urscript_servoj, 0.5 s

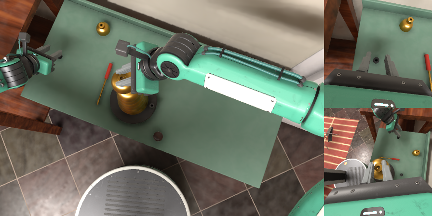R joints 102 33 -108 105 121 -42 -39, 541 14 351, -7 64 -77, 99 11 0, 20. L joints 72 51 -110 90 34 -25 60, 680 305 69, 61 -21 -77, -32 -95 0, 36. Torso joints 692. Base. Camera 368 -99 1081, 14 1 -99, 9 -100 1
servoj([1.7764, 0.5772, -1.8806, 1.8412, 2.1188, -0.7393, -0.6845]) # right
rq_move(209) # right
servoj([1.2502, 0.8911, -1.9232, 1.5655, 0.5878, -0.4326, 1.0550]) # left
rq_move(172) # left
set_torso([0.692])
set_base([0.000, 0.000, 0.0000])

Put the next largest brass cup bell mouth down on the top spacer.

servoj([1.6894, 0.5597, -1.9388, 1.8212, 2.0596, -0.6545, -0.7224]) # right
rq_move(255) # right
servoj([1.1839, 0.8547, -1.8976, 1.4960, 0.5357, -0.4008, 1.0824]) # left
set_base([0.000, 0.000, -0.0003])
